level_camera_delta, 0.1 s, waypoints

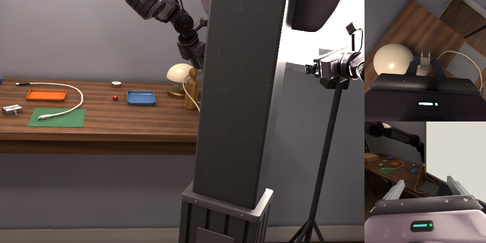R 342 316 1198, -53 16 83, 81 -19 55, 110. L 104 510 1675, 39 87 30, 61 -1 -79, 34. Base. Camera 635, 3 39 92, 100 -7 0

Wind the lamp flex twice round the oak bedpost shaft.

R500500500500500500500 L563505510501505500484 B500500500
